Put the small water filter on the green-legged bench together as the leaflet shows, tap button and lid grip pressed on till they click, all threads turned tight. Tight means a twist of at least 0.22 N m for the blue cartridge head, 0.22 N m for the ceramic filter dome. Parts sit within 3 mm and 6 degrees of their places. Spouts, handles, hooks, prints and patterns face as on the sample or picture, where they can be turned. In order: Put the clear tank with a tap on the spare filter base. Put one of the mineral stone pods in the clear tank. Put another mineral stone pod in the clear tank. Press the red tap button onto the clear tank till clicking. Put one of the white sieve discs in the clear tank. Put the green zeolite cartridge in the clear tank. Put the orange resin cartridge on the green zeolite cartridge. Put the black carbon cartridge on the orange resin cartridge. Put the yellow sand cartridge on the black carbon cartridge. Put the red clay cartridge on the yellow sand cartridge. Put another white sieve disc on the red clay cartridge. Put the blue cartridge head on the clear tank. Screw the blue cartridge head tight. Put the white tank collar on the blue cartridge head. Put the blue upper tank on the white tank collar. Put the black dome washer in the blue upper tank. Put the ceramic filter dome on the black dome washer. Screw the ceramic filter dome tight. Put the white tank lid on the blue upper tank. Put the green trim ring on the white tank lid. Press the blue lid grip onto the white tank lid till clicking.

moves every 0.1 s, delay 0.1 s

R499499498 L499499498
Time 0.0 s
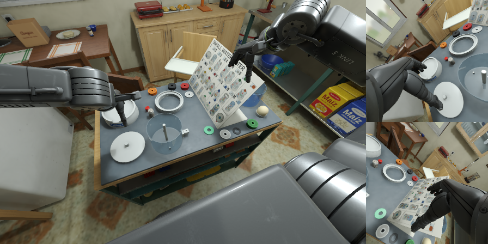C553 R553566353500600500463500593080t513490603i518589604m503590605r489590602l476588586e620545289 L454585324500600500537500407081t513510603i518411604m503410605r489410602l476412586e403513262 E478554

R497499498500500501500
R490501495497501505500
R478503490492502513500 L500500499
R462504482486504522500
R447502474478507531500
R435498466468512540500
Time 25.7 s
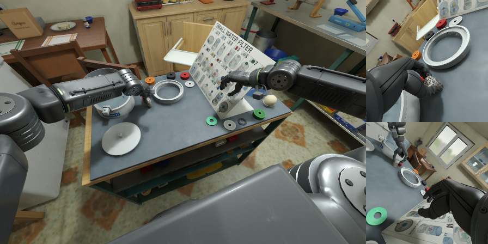C554 R549591357479595522432469567024t513520605i518558605m503557605r490558602l477560592e624549278 L461616370500600500497500400024t513480604i520445605m506443605r492466553l483467548e421549285 E478554

Lt500489498r500500498l500500498
hold
L500497498r500500498l500500498
L500487498
L500474499
L499457499500499500500i499506499r500499498l500499499e498476498
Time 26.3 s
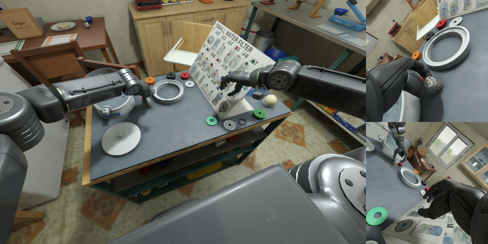C554 R549591357479595522432469567024t513520605i518558605m503557605r490558602l477560592e624549277 L461614369500600500497500400024t513481605i520445605m506444605r492467550l482467545e420548285 E478554

L499444499500498500500e499467497
L499433498500497500500
L497427499500496500500
L492426499500496500500t501488497r499499499l500499499
L485427501500496500500
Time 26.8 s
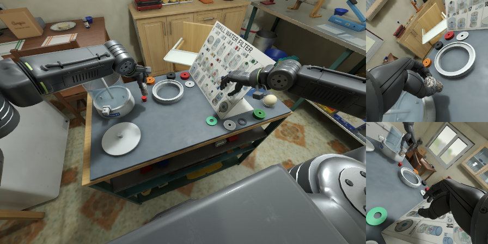C554 R549591357479595522432469567024t513520605i518558605m503557605r490558602l477560592e624549278 L461590370500600500500500400024t513481605i520445606m506444605r492466548l482466544e419535283 E478554

L473432502500497500500e499473492
L462440504499497500500
L448456505500496500500
L440476507500496500500r500499499
L445503506500496500500
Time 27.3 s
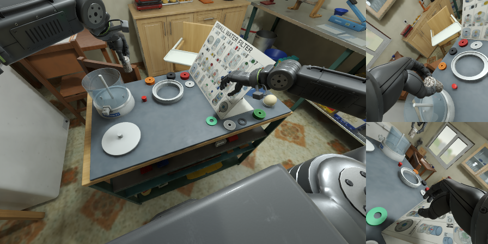C554 R549591357479595522432469567024t513520605i518558605m503557605r490558602l477560592e624549278 L448562372500600500505500400024t513480604i520445606m506444605r491465547l482465543e417525279 E478554

L457525504500497500500
L475533502500497501500
L488530500e495512500
L497519499
hold
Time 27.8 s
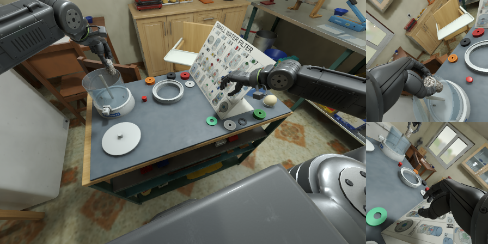C554 R549591357479595522432469567024t513520605i518558605m503557605r490558602l477560592e625549277 L432570374500600499510499401024t513480604i520445606m506444605r491464547l482465543e413530278 E478554

hold
hold
hold
L499507498501500499500
L498515499501500498500
L498524499
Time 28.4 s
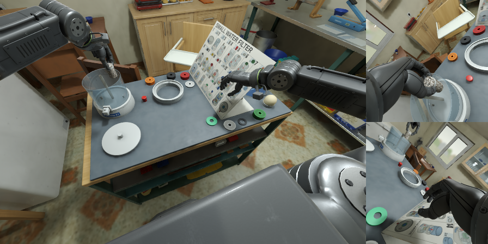C554 R549591357479595522432469567024t513520605i518558605m503557605r490558602l477560592e624549277 L431573374500600500510500401024t513480604i520445606m506444605r491464547l482465543e412531278 E478554

L499529499
L499532498500500499500
L500532498
L500532498e501513503
L500532498
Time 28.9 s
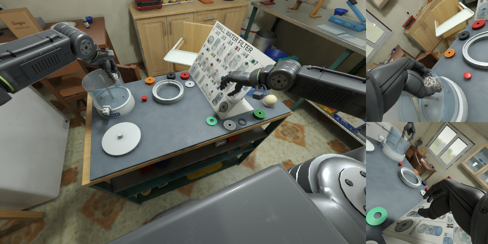C554 R549591357479595522432469567024t513520605i518558605m503557605r490558602l477560592e624549277 L431586374502600500510500401024t513480604i520445606m506444605r491464547l482465543e410538278 E478554

L500529498
L500524498t502489498
L500515499
hold
hold
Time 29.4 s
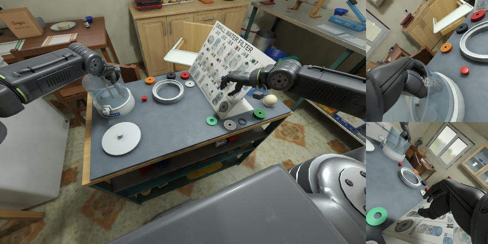C554 R549591357479595522432469567024t513520605i518558605m503557605r490558602l477560592e625549278 L431597374502600500511500401024t514481605i520445606m506444605r491464547l482465543e411542279 E478554

L500500498
hold
hold
L500502499
L500504499
L500505499
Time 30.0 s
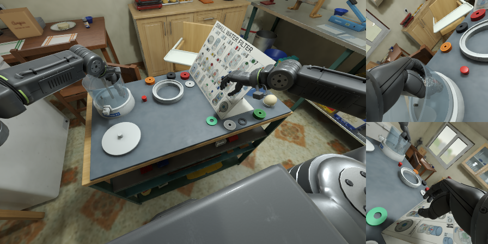C554 R549591357479595522432469567024t513520605i518558605m503557605r490558602l477560592e625549278 L431598374502600500511500401024t514481605i519445606m506444605r491464547l482465543e411543279 E478554

L500506498
L501506498t500488497m499504499
L501507498
L500506499
L500504499
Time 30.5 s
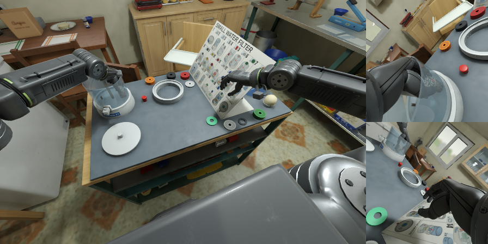C554 R549591357479595522432469567024t513520605i518558605m503557605r490558602l477560592e625549278 L431601374502600500511500401023t513480604i519445606m505444605r491464547l482465543e411544279 E478554

hold
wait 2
Ri500501501m500501501
Rt499493501i500509502m500506502r500496498l500498500
Rt499482501i501519502m501516502r501482487l502488496
Rt500474499i501524499m502525500r501477473l505476483 Lt500489498
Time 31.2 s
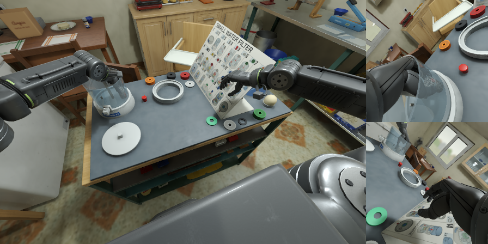C553 R549591357479595522432469567032t513517606i518564607m503561606r490555601l477559592e625549278 L431602374502600500511500401023t513480604i519445606m505444605r491464547l482465543e411545280 E478554

Rt500476498i502522497m502525499r501481461l505476468
Rt501485497i501513497m501517498r501494469l503486465
Rr500500484l501496478
Rr500500496
Rr500500498
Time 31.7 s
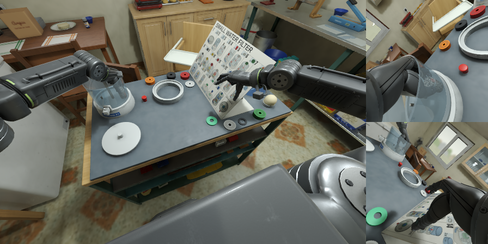C553 R549591357479595522432469567080t513491603i520589604m505589605r491534558l482532554e625549278 L431602374502600500511500401024t513480605i519445606m505444605r491464547l482465543e411545280 E478554

Rt500499500l500500498
Rr500500498
R500496503499502500500t500510501i500495501m500495500l500501498 Lt500494499i500504499m500503499
R502489512498505499500t500516501i500490501m500489500r500500499 L500500499t500499500i500501500m500501500
R503480525497509498500t500512501i500487501m500488500l500500499 Lt500501500i500499500m500499500
R505470538495514497500t500510500i500488500m500488500 Lt500501500i500498500m500498500
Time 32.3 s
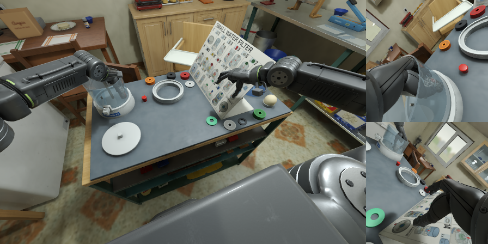C553 R550589360480596521435471570068t513501605i520581606m505582605r491534556l482533551e624549279 L431602374502600500511500401025t513482605i519445606m505443606r491464547l482465543e411545280 E478554

R506462550494518496500i500496500m500495500 L500494499t500502500i500497500m500497500
R507456557493521495500i500496500m500495500 L500482499t500502500i500496500m500497500
R507453561493523495500t500504500i500499500m500498500 L500465499t500504500i500491500m500496500r500501502l500500501
R508451562493524495500t500512499i500494500m500494499r500500498l501500498 L501447498t500502500r500502505l500500503e501474498
R508450562493524496500t499500500i500498500m500498500r500500499l501500500 L497440490t500500499i501493499r500501504l500501503
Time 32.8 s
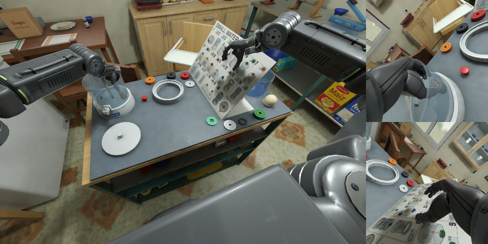C554 R553572383491599514456483588050t513509605i520572606m505572605r491534556l482533550e616546296 L431595374502600500511500401034t513485605i519439606m505439605r491465548l482465543e411543279 E478554

R509450563492524496500t500497500r500500501e444471553 L488443474502501501500t500499500m501499500r500502503l501502505
R508453560492523497500r500500501l500500501e437468549 L476456457504502501500t500499500i501500500r500500504l501502503
R506456555493521497500t500497500 L466471441506503501500i500502500
R504462545495518497500 L462485432507504500500i500503500r500499503l500500501
R503471533496514497500 L461494427506504500500l500500502e450501427
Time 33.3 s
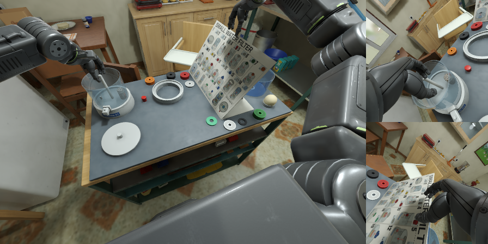C554 R558553410498600502487497599049t513509605i520570606m505571605r492534556l482533550e592534317 L423576359501600506508506401035t513485605i520436605m506437606r491466554l482467548e398531266 E478554

R503481521498509498500 L462500427506504500500r500500501e458507425
L462506427505503501500e465513422
R502496503501502499500 L463512428506503501500e472522419
L463516429507504500500e481526418
L463520430507505500500e489529414
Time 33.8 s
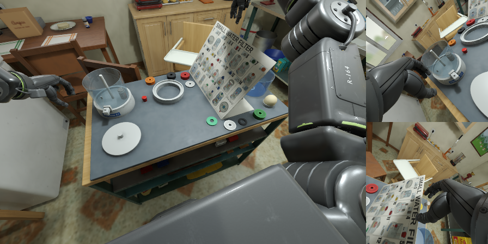C554 R559547417499600499497501600049t513508605i520570606m505571605r492534556l482533550e574527325 L407578329500599517503517401035t513484605i520437605m506437606r492466555l482467550e380535232 E478554

L463523430508505500500e499530414
L465524433507504501500
L468523440506503500500
L474520450505502500500
L480516463504502500500
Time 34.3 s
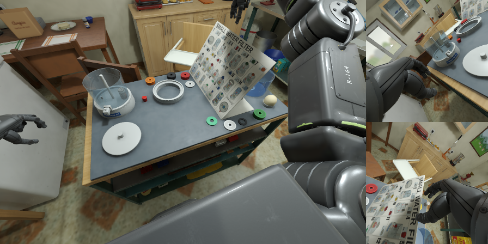C553 R559547418500600500498500600049t513508605i520570606m505571605r492534556l482533550e574527325 L391588302501596528497528404035t513484605i520437605m506437606r492466555l482467550e379548196 E478554

L487511476
L493505487
hold
hold
hold
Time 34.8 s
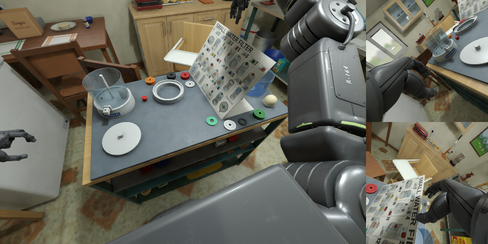C553 R559547418500600500498500600049t513508605i520570606m505571605r492534556l482533550e573527325 L387591294501595530495530405035t513484605i520437605m506437606r492466555l482467550e383551184 E478554

hold
hold
L501500500
R502499499 L502500500
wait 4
B500496502
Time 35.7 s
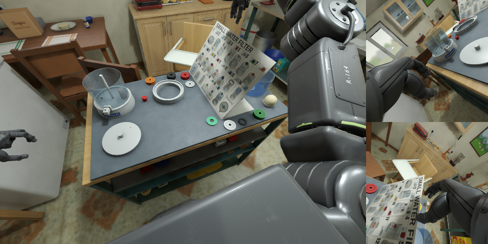C553 R559547418500600500498500600049t513508605i520570606m505571605r492534556l482533550e573527325 L387591294502595530495530405035t513484605i520437605m506437606r492466555l482467550e383551184 E478554

B499489505
B497480508
R505501499 B496471511
B496463515
B496455518
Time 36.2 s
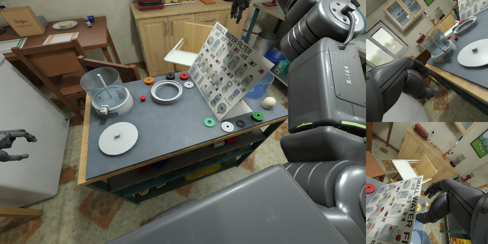C553 R560546418500600500498500600049t513508605i520570606m505571605r492534556l482533550e575527325 L388592294502595530495530405035t513484605i520437605m506437606r492466555l482467550e385551185 E478554

B495449521
B495444523
B494440525
B494436526
B494433527
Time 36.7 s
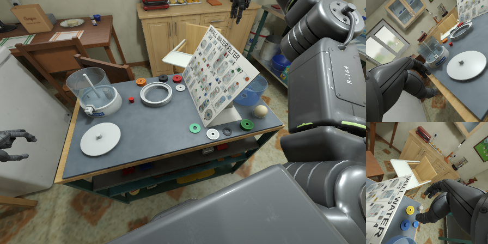C553 R559547418500600500498500600049t513508605i520570606m505571605r492534556l482533550e574527325 L387591294502595530495530405035t513484605i520437605m506437606r492466555l482467550e384551185 E478554

B494432528
B493432528
B493432527
B494434527
B494438526
